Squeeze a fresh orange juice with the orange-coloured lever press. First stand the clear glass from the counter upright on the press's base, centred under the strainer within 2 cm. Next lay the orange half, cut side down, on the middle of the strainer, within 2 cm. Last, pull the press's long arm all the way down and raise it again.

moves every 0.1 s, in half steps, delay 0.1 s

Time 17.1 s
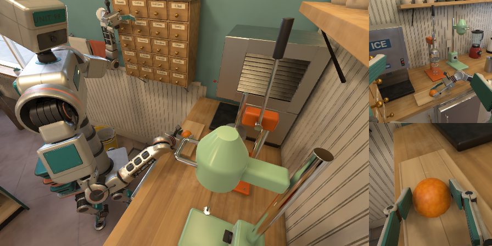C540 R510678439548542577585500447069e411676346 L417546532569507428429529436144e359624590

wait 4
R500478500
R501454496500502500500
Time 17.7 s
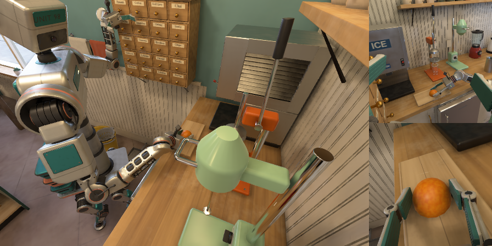C540 R510678439548542577585500447068e411676346 L417546532569507428429529436144e359624590

R505420481500506500500
R508400462500510500500
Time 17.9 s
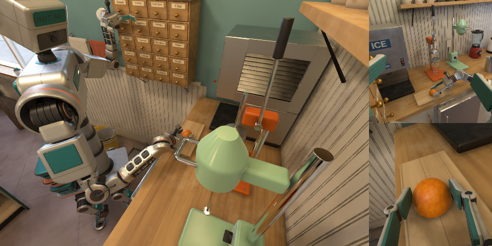C540 R510675439548542577585500447068e412676345 L417546532569507428429529436144e359624590

R515398431500518500500e519478466
R520410405500526500500
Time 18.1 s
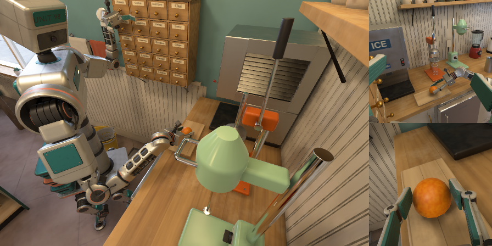C540 R511667436550542575583500444068e414674343 L417546532569507428429529436144e359624590

R523424385500532500500
R526432376500534500500
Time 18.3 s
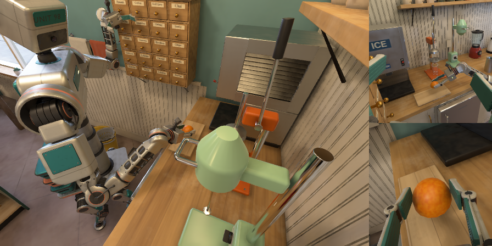C540 R512661431554543573581500441068e415672340 L417546532569507428429529436144e359624590

R525436372500536500500
R527438370500536500500e487482460
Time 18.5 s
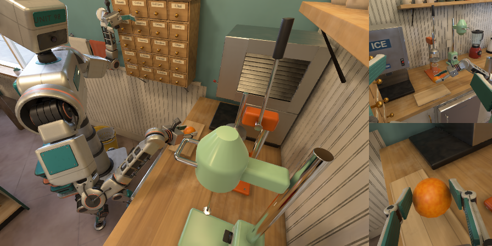C540 R514653419562543566573500432068e414670336 L417546532569507428429529436144e359624590

R527438370500536500500
R527438370500538500500
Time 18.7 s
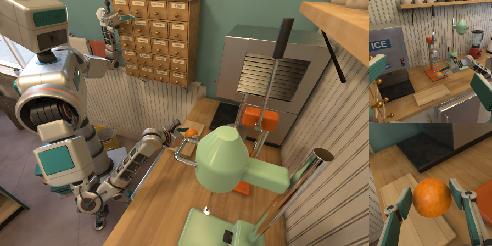C540 R516649411566543561568500426068e413668332 L417546532569507428429529436144e359624590

R527438370500538500500
R527438370500538498500
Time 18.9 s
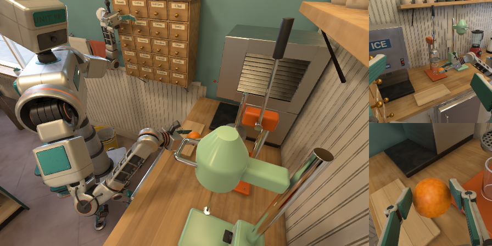C540 R518644400572542554560500420068e412667329 L417546532569507428429529436144e359624590

R525440374500536498500e505472467
R524444380498534500500e509472470
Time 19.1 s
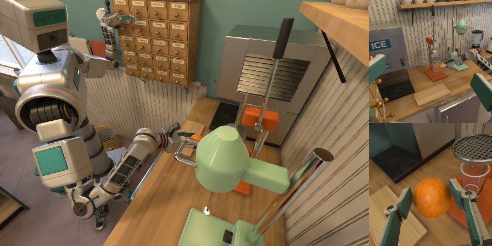C540 R521638386579542544549500413068e412664326 L417546532569507428429529436144e359624590

R520454401498528500500e510472474
R516466426500522500500e505470469
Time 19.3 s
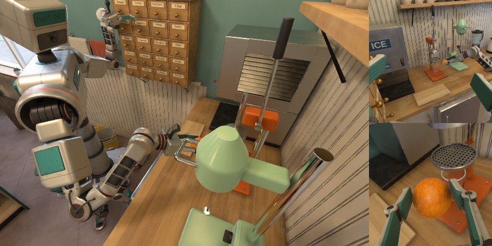C540 R522633376583542536540500408068e413662323 L417546532569507428429529436144e359624590

R509480458
R503492481500506500500
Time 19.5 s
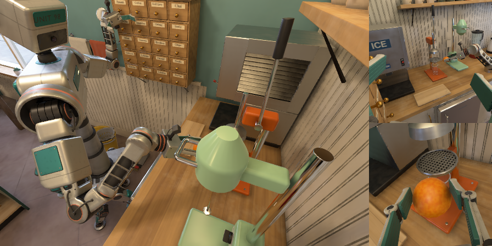C540 R524630369585542530533500406068e413659321 L417546532569507428429529436144e359624590

hold
hold
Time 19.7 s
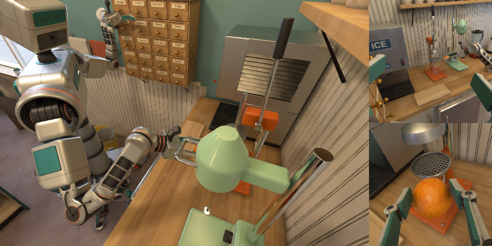C540 R524629367586542528531500405068e413658319 L416546532569507428429529436144e359624590

hold
R517500505
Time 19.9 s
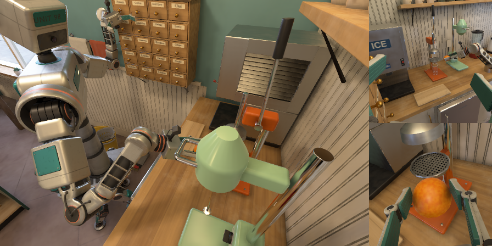C540 R524629366586542528531500405068e413658319 L417546532569507428429529436144e359624590

R537502512
R562504520e542472499
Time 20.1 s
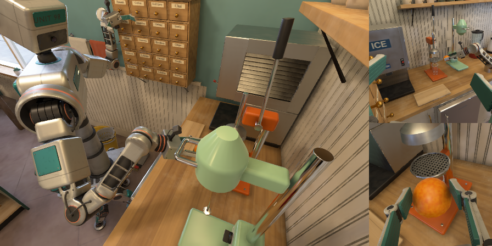C540 R526629367586542528531500405068e414658319 L416546532569507428429529436144e359624590

R579508525e553466501
R590508529
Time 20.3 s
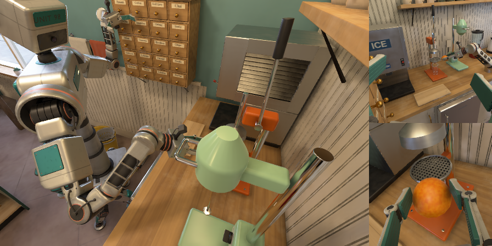C540 R531629369586543528531500405068e417656319 L417546532569507428429529436144e359624590

R596508530
R597506532e565470525
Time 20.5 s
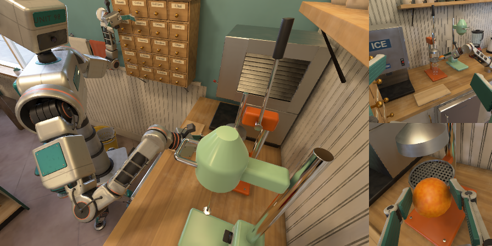C540 R539630371586543528531500405068e422653319 L416546532569507428429529436144e359624590

R592508531e561470526
R575508524e549478524
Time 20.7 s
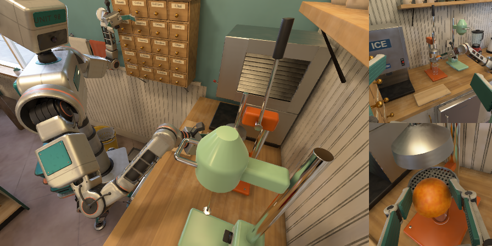C540 R547631374586543528531500405068e428651322 L417546532569507428429529436144e359624590

R556512517
R532516511
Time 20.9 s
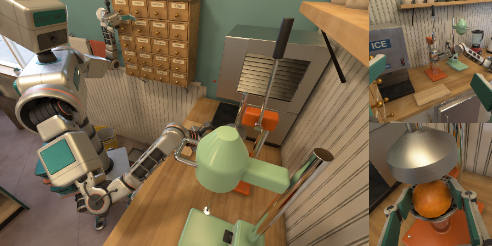C540 R553631376586543528531500405068e433648324 L417546532569507428429529436144e359624590

R517520507
hold
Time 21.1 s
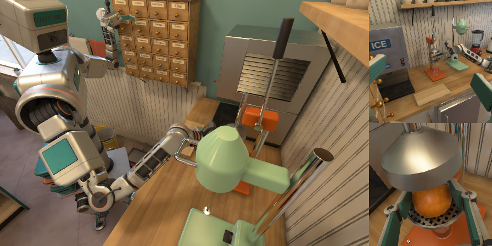C540 R556633376586542528531500405068e435648326 L417546532569507428429529436144e359624590

hold
hold
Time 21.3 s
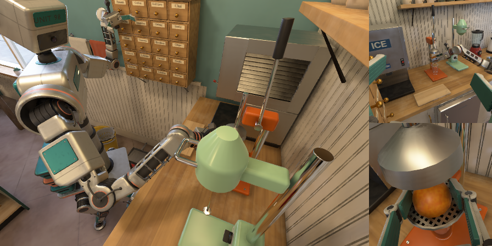C540 R557634377586542528531500405068e435649327 L417546532569507428429529436144e359624590

hold
R500500500500500500530
hold
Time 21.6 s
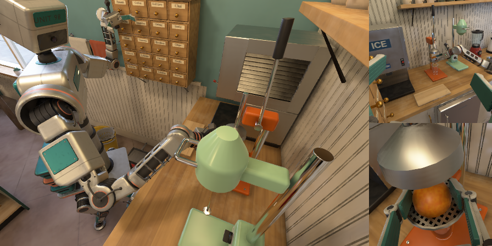C540 R557634377586542528531500405068e435649327 L417546532569507428429529436144e359624590

hold
hold
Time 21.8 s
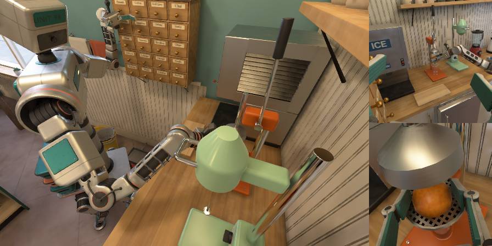C540 R557634377586542528531500405084e435649327 L417546532569507428429529436144e359624590

R498500498
R483492495
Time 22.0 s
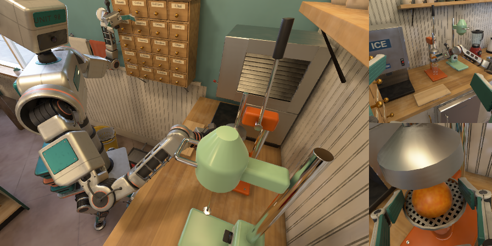C540 R557634377586542528531500405098e435649327 L417546532569507428429529436144e359624590

R463482488
R434468479
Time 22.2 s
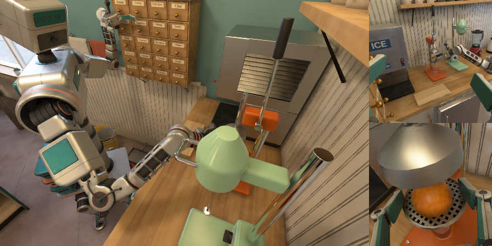C540 R556634377586542528531500405098e434649326 L417546532569507428429529436144e359624590

R412458472
R399450468
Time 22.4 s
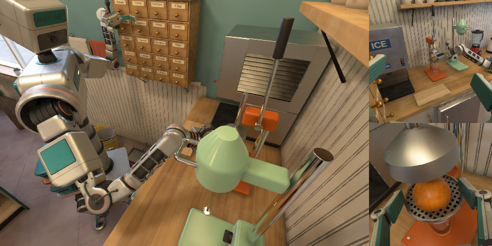C540 R551632375586542528531500405098e432648323 L417546532569507428429529436144e359624590

R399450468e444484447
R414458474
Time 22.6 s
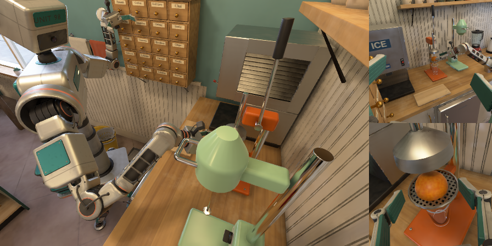C540 R543628372586542528531500405098e427647318 L417546532569507428429529436144e359624590

R438468480
R464482490
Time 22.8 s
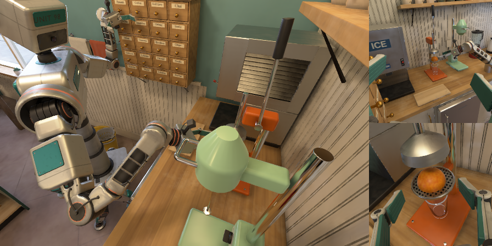C540 R535624370587542528531500405098e422646314 L416546532569507428429529436144e359624590

R483492495
hold
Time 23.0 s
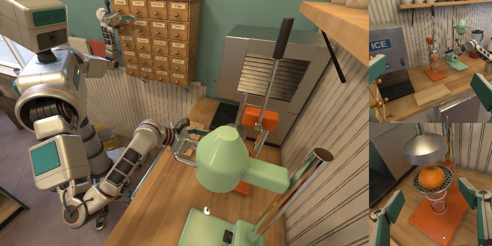C540 R532622369586542528531500405098e420646312 L416546532569507428429529436144e359624590

hold
hold
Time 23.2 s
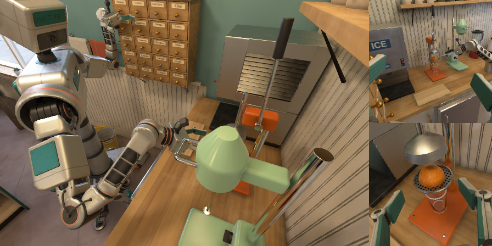C540 R531621369586542528531500405098e420646312 L417546532569507428429529436144e359624590

R500480498500500498465
R497458496500498498500
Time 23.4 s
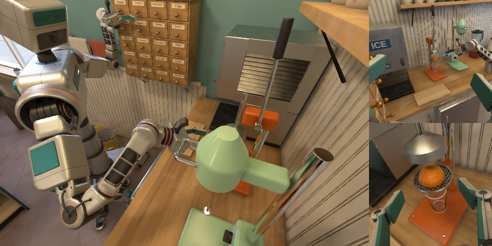C540 R530621369586542528531500405098e420646312 L417546532569507428429529436144e359624590

R495424493501496494500
R492400491501494494500
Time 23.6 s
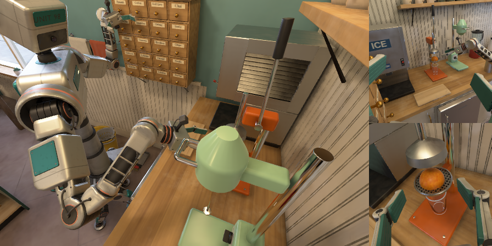C540 R530617368587541528531500405085e420644311 L417546532569507428429529436144e359624590

R492382491503494491500
R492370489502494489500
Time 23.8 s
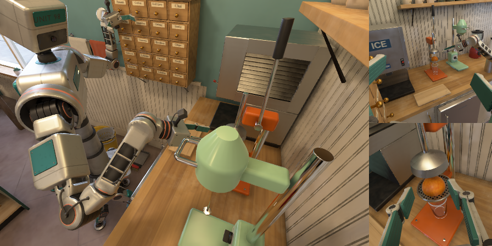C540 R530609367587539530533499406063e422640310 L417546532569507428429529436144e359624590

R492368489502492489500e532432484
R490366488502492489500
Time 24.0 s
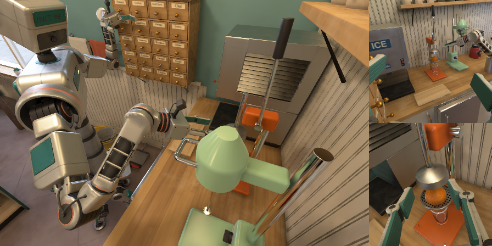C540 R529598367588537532534499406063e425634308 L417546532569507428429529436144e359624590

R490366490502492489500
R490366490500492490500
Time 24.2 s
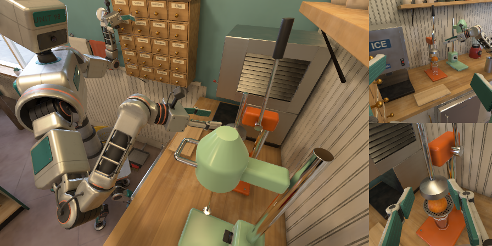C540 R528587366588534534537499407063e427628306 L417546532569507428429529436144e359624590

R490364490500492490500
R490368490502492489500
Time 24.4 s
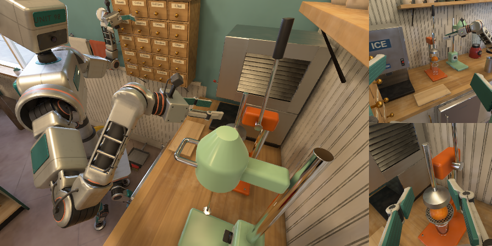C540 R528576365588532536539497408063e429621305 L417546532569507428429529436144e359624590

R492384489502494489500e502418486
R492404491503494491500e496430487
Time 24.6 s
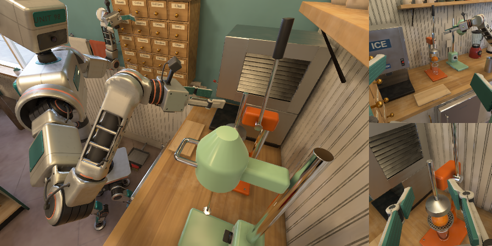C540 R527565364588529538540497409063e430612302 L417546532569507428429529436144e359624590

R495420493e489432484
R497428492503496493500e492442489
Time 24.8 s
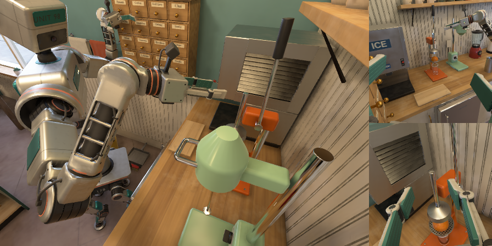C540 R526558364588528539541496409063e429605301 L416546532569507428429529436144e359624590

R500430490503496493500e504460501 Le500502500
R505434491501496494500e527480518 Le498500500
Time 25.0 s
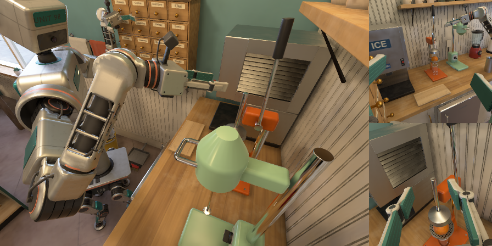C540 R526551363588526540542496410063e428599300 L417546532569507428429529436144e359624590

R509438492501496494500
R515436493501496494500
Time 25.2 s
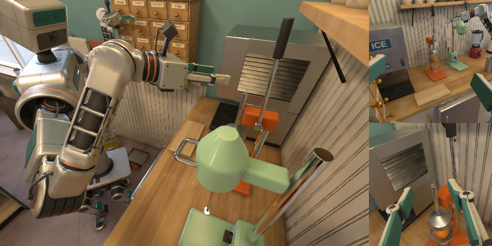C540 R526547362588525541543496410063e430597301 L416546532569507428429529436144e359624590

R531422489501496494500
R552410481501496492500
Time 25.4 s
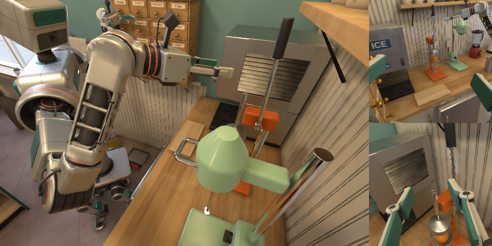C540 R527540361588523542545495411063e434597304 L417546532569507428429529436144e359624590

R578412479501496492500
R596426480501496492500
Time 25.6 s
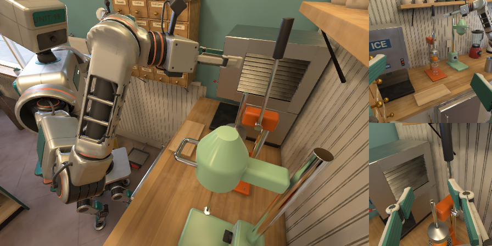C540 R532533359587521544546495411063e440594309 L416546532569507428429529436144e359624590

R601444485
R598462491501498494500
